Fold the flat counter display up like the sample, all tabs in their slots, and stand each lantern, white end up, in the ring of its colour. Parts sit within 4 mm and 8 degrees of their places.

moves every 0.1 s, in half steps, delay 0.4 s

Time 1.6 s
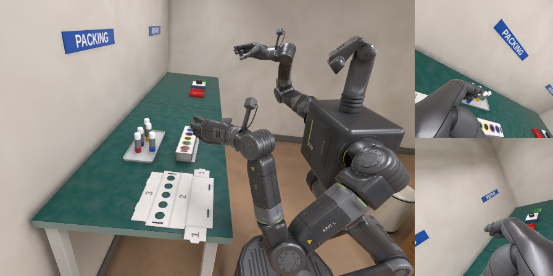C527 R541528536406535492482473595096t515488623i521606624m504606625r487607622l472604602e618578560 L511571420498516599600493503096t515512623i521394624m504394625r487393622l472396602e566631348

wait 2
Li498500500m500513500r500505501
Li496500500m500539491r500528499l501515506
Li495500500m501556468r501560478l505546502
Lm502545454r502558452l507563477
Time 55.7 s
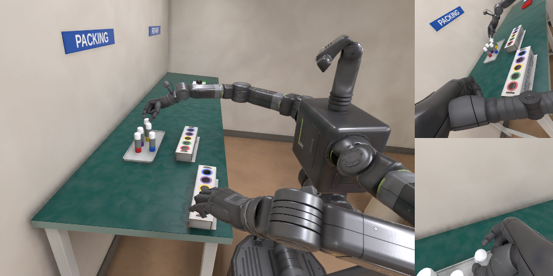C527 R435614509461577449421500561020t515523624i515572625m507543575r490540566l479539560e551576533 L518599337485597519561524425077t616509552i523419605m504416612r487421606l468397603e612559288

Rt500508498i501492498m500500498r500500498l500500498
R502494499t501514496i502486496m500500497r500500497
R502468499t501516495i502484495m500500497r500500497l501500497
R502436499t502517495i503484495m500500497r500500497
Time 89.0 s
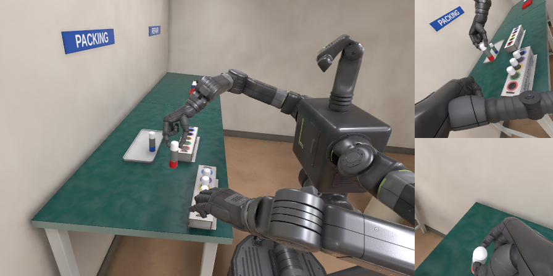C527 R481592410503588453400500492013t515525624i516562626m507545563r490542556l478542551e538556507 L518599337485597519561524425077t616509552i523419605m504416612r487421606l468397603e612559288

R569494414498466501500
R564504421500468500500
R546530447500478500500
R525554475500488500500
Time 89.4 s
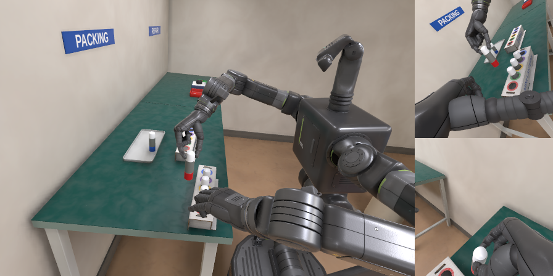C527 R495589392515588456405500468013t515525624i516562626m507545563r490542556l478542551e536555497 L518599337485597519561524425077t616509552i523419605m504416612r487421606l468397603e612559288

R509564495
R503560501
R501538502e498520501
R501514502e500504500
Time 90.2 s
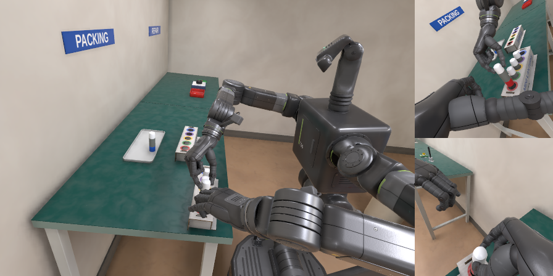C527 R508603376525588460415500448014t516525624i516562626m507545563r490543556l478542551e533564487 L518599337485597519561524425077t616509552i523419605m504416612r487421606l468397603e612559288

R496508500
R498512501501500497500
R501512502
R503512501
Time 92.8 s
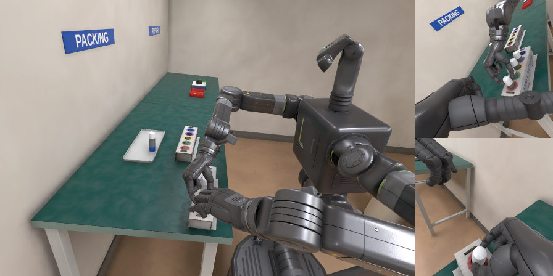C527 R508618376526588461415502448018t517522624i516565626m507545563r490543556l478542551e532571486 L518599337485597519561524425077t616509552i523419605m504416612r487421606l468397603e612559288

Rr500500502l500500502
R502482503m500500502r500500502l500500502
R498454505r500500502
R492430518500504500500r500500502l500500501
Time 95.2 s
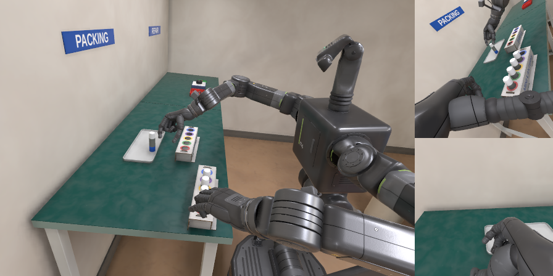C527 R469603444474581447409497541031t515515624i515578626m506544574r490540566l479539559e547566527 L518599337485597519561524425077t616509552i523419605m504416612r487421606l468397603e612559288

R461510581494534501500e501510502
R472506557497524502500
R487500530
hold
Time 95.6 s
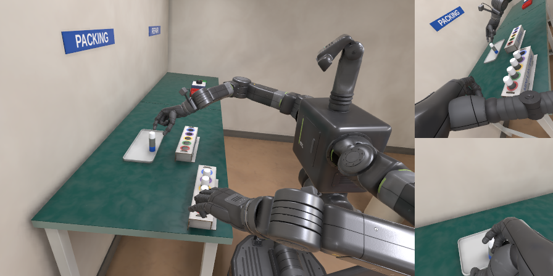C527 R460605461460578452422498562031t515515624i515578626m506544574r490540566l479539559e549569530 L518599337485597519561524425077t616509552i523419605m504416612r487421606l468397603e612559288

hold
hold
R497510495t500505500i500494500
R492520490
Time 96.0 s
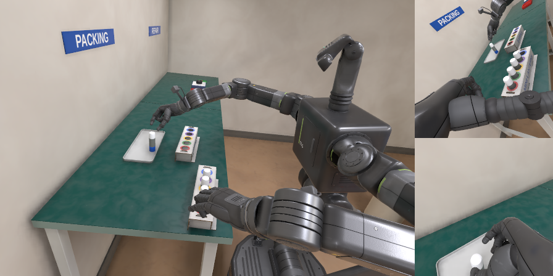C527 R452607476450577459436500577031t515515624i515578626m506544574r490540566l479539559e549570531 L518599337485597519561524425077t616509552i523419605m504416612r487421606l468397603e612559288

R489530488t500505500i500493500
R490530490t500504500i500493500
R494534494t500504500i500493500
R499534498t500504500i500492499
R501522502t500505500i500492500
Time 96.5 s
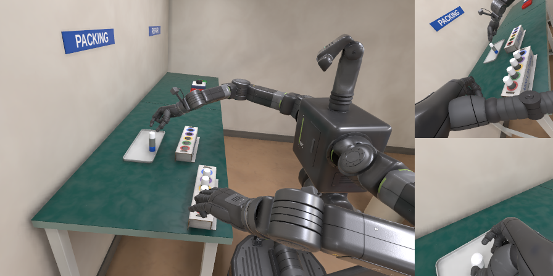C527 R451610475451577459436500577025t515519624i515574626m506544574r490540566l479539559e549572529 L518599337485597519561524425077t616509552i523419605m504416612r487421606l468397603e612559288

R501508502t500505500i501493500
Rt500503499i500496499
Rt500509497i501491496m500500498r500500498l500500499
Rt501516496i502485494m500500497r500500497l501500497
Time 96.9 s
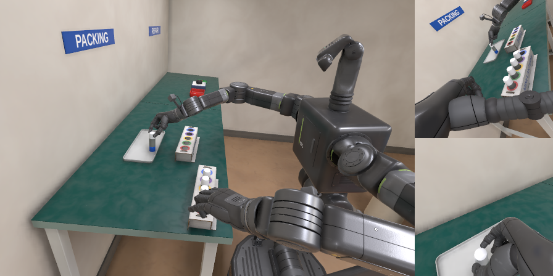C527 R449616473451577459436500577017t515523625i515566626m506544574r490540566l479539559e547575527 L518599337485597519561524425077t616509552i523419605m504416612r487421606l468397603e612559288

R501494502t502518495i503484494m500500497
R502470503m500500497r500500497l501501497e498480501
R504442500m500500497r500500497e498468501
R519416489500496500500t501517496m500500497l500500498e503458505
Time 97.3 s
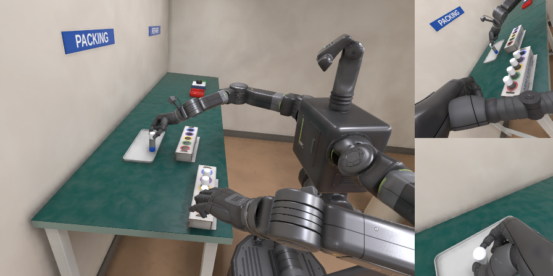C527 R449618473450577459436500577015t515524625i515563626m506544574r490540566l479539559e547576527 L518599337485597519561524425077t616509552i523419605m504416612r487421606l468397603e612559288

R537412475500492500500m500500497r500500497l500500498e507462508
R561432457500488500500e512470514
R580464442500484500500i502484494m500500497r500501497l500501498e513482516
R588486433500480500500e513488516
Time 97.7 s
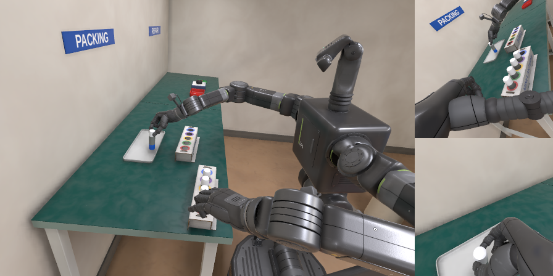C527 R449613473450577459436500577013t515526624i516562625m506544570r490540561l479540555e547573528 L518599337485597519561524425077t616509552i523419605m504416612r487421606l468397603e612559288

R590496432500480500500m500500497l500501498
R594500430499480498500m500500497r499501499
R594498430499480498500
R594496430498480501500e497494495
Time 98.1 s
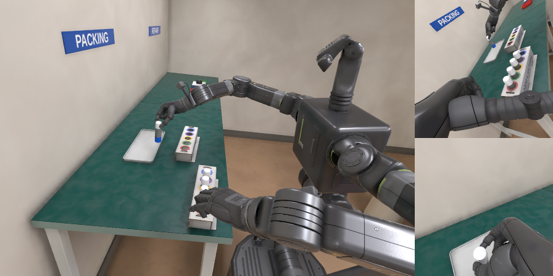C527 R458601467453577457432500573013t515526624i516562625m506544567r491540559l479540553e549567530 L518599337485597519561524425077t616509552i523419605m504416612r487421606l468397603e612559288

R594498430500478500500m500501500r500502499l500501499e492492490
R594498430500478500500e489492483
R594498430499480498500e483496477
R590496432500480500500e480494472
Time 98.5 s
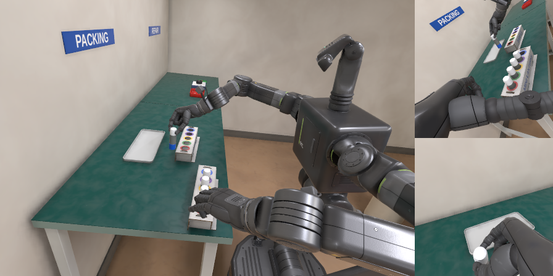C527 R478600452460577450422500563013t515526624i515562625m506544563r490541557l478541551e550567531 L518599337485597519561524425077t616509552i523419605m504416612r487421606l468397603e612559288

R589502434500480500500e477496463
R576510444500482500500e479500466
R560516455499486498500e481506470
R537516475e488506482
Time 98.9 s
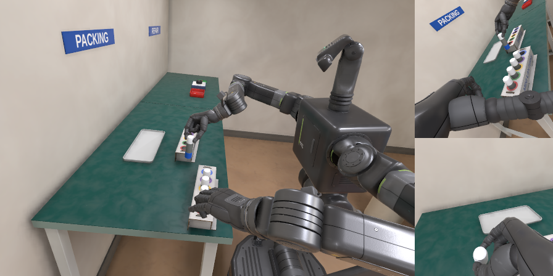C527 R496600437467577445414500552013t515526624i515562625m506545563r490543556l478542551e548565528 L518599337485597519561524425077t616509552i523419605m504416612r487421606l468397603e612559288

hold
hold
hold
R498500501499500498500
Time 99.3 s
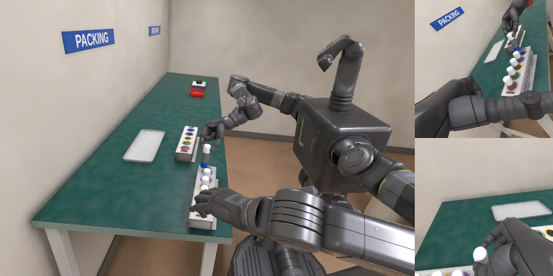C527 R510601427473577442409499542013t515526624i515562625m506545563r490543556l478542550e544565522 L518599337485597519561524425077t616509552i523419605m504416612r487421606l468397603e612559288

R496502500498500497500
R496504500497500495500
R497506502499500494500
R497508504t503517496i503484495
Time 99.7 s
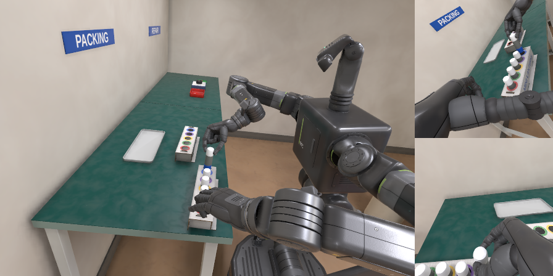C527 R513603425475577441408500540013t515526624i515562625m506545563r490543556l478542550e543566521 L518599337485597519561524425077t616509552i523419605m504416612r487421606l468397603e612559288

R499510503499500498500
R502514503
R504516503
R504524503
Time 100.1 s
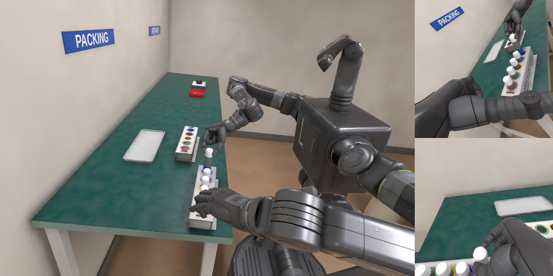C527 R512604424477577440409504540013t515526624i515562625m506545563r490543556l478542550e543566521 L518599337485597519561524425077t616509552i523419605m504416612r487421606l468397603e612559288

R501540502
R501554502t499517495
R498556501e497528495
R500552500
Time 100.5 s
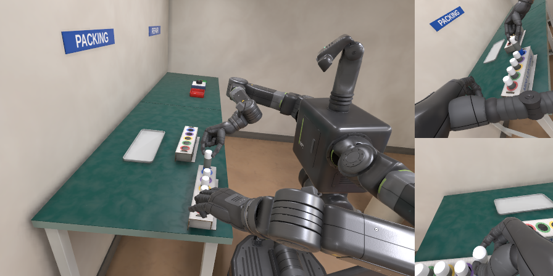C527 R512606424477577440409505540013t517526624i516563625m506545563r490543556l478542550e544568522 L518599337485597519561524425077t616509552i523419605m504416612r487421606l468397603e612559288

R500538500
R501516502t499511497i500491497
Rt500509498i500492498
R502498503t500511498i501490497
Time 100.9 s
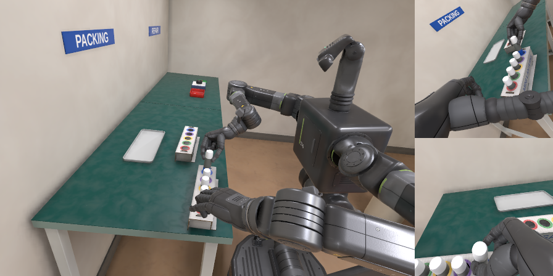C527 R512611425477576440408504540014t519525624i517562625m506545563r490543556l478542550e543573522 L518599337485597519561524425077t616509552i523419605m504416612r487421606l468397603e612559288

hold
hold
Rt500505499i501495499
Rt500500499i499500500
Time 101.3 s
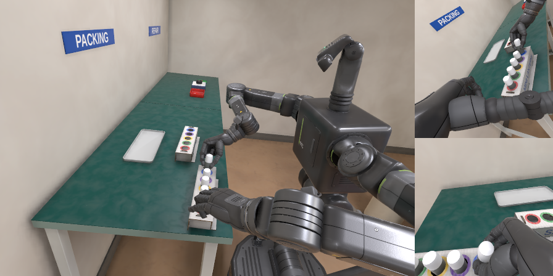C527 R512618424478577440409505540011t516528624i516560625m506545563r490543556l478542550e543575521 L518599337485597519561524425077t616509552i523419605m504416612r487421606l468397603e612559288

Rt500499500i500501500
Rt500498500i500501500
Rt500498500i500502500
Rt500497500i500503500
Rt500492500i500511500m500498503r500498504l500498503
Rt499490500i499513500m500499504r500499503l500499503
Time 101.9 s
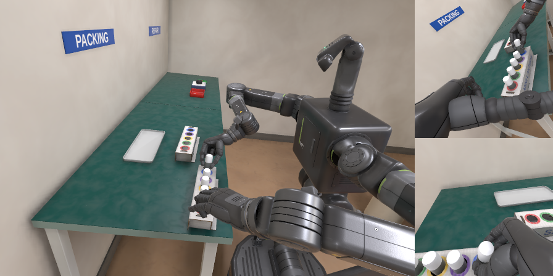C527 R512618424478577440409505540013t516526624i515562626m506545563r490543556l478542550e543575521 L518599337485597519561524425077t616509552i523419605m504416612r487421606l468397603e612559288

Rt499493500m500498507r500498507l501498506
Rt499498500i500505500m500499507l501499503
Rm500500506r500500504
Rm500501504r500500502l500500502
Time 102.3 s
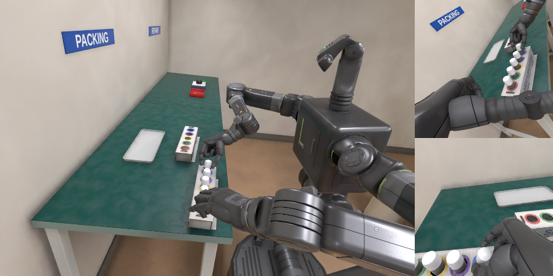C527 R512618424478577440409505540019t516522624i515567626m506545563r490542557l478542551e543575521 L518599337485597519561524425077t616509552i523419605m504416612r487421606l468397603e612559288

R502484503r500500502
R503458505
R502432515502498499500r500500502l500500502e508454514
R498416526504494500500e518440524
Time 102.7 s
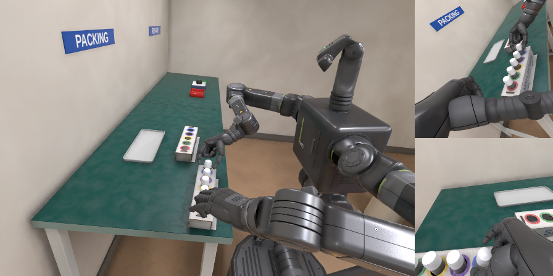C527 R512618424478577440409505540029t515516624i515577626m506543572r490541563l479540556e543575521 L518599337485597519561524425077t616509552i523419605m504416612r487421606l468397603e612559288

R493418550512488500500
R486430574518480499500l501499501
R482446588522476499500
R483458580520476498500
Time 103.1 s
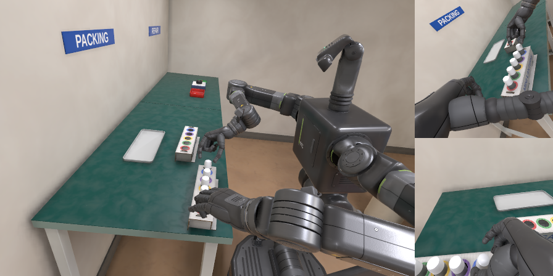C527 R512610426478577441408505540030t515516624i515577626m506544574r490541566l478540559e544571522 L518599337485597519561524425077t616509552i523419605m504416612r487421606l468397603e612559288

R488470557513482499500
R495486528507490501500
hold
hold
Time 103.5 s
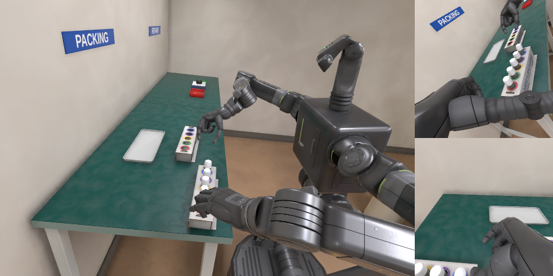C527 R510598438485583447405501530030t515516624i515577626m506544574r490541566l479539560e553562534 L518599337485597519561524425077t616509552i523419605m504416612r487421606l468397603e612559288

hold
hold
R502498503
R505504497496504500500e500496500
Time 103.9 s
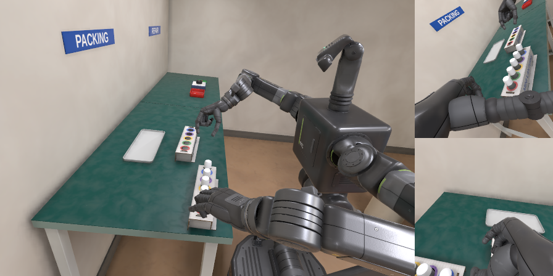C527 R508595445489587451402500522030t515516624i515577626m506544574r490541567l479539560e559560540 L518599337485597519561524425077t616509552i523419605m504416612r487421606l468397603e612559288

R512518484486508503500
R517530472477512504500
R520536466472516507500
R520534466472516507500
R522534465472516507500
R520534466471516505500
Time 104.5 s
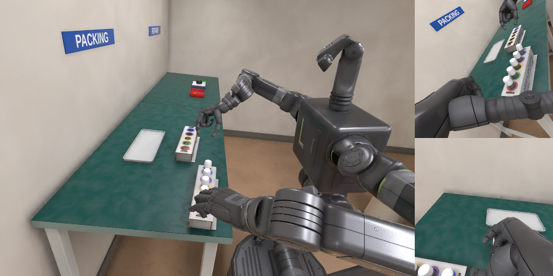C527 R508595444488586450403500523030t515516624i515577626m506544574r490541567l479539560e558561539 L518599337485597519561524425077t616509552i523419605m504416612r487421606l468397603e612559288

R520534466471516505500
R517526472477512504500
hold
R503502498497502502500
